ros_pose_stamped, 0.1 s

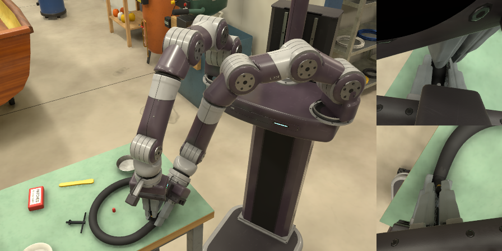R 541 -132 67, 0 0 -100, 39 -92 0, 9. L 532 -131 22, 77 -8 -64, -9 -100 1, 23. Base. Camera 1039 325 839, -68 -45 -58, -56 83 0
right_pose: {position: {x: 0.5413, y: -0.1320, z: 0.0672}, orientation: {x: 0.980, y: 0.198, z: 0.002, w: 0.001}}
right_gripper: {position: 0.0091}
left_pose: {position: {x: 0.5315, y: -0.1308, z: 0.0223}, orientation: {x: 0.904, y: -0.041, z: 0.425, w: 0.024}}
left_gripper: {position: 0.0230}
base: {forward: 0.0000, left: 0.0000, turn_left: 0.000}

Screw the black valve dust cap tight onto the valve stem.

right_pose: {position: {x: 0.5416, y: -0.1318, z: 0.0669}, orientation: {x: 0.984, y: 0.178, z: 0.002, w: 0.000}}
right_gripper: {position: 0.0000}
left_pose: {position: {x: 0.5314, y: -0.1307, z: 0.0219}, orientation: {x: 0.904, y: -0.041, z: 0.425, w: 0.024}}
left_gripper: {position: 0.0000}
base: {forward: 0.0002, left: 0.0002, turn_left: 0.000}
